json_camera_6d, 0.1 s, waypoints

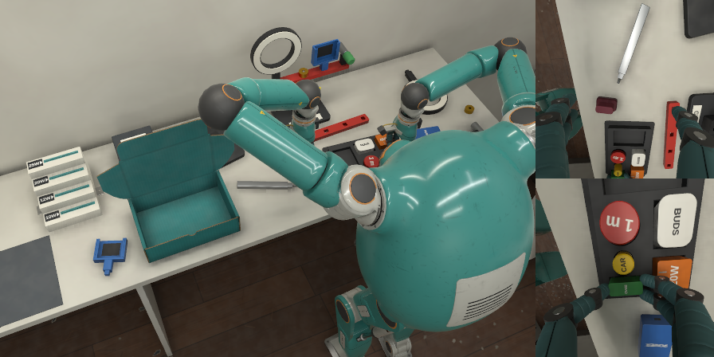R 392 -79 1620, 0 60 80, -27 -77 58, 39, tips 0 -28 145, 12 28 146, -12 28 146. L 91 -69 1495, -1 58 82, -28 -79 55, 126, tips 0 75 145, 12 -74 147, -12 -74 146. Base. Camera 1307, 0 -59 -81
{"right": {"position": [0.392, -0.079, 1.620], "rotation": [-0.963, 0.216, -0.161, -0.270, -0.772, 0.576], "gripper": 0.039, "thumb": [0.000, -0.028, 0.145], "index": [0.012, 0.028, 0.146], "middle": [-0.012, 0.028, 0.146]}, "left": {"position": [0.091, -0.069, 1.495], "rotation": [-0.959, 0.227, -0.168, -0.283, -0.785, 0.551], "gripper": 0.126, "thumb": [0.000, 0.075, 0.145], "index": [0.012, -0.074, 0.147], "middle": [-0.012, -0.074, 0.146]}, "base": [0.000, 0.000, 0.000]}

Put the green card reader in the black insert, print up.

{"right": {"position": [0.392, -0.077, 1.623], "rotation": [-0.960, 0.224, -0.168, -0.280, -0.770, 0.574], "gripper": 0.024, "thumb": [0.000, -0.012, 0.140], "index": [0.012, 0.015, 0.142], "middle": [-0.012, 0.016, 0.143]}, "left": {"position": [0.091, -0.069, 1.495], "rotation": [-0.960, 0.222, -0.168, -0.278, -0.786, 0.552], "gripper": 0.126, "thumb": [0.000, 0.075, 0.146], "index": [0.012, -0.074, 0.147], "middle": [-0.012, -0.073, 0.147]}, "base": [0.000, 0.000, 0.000]}
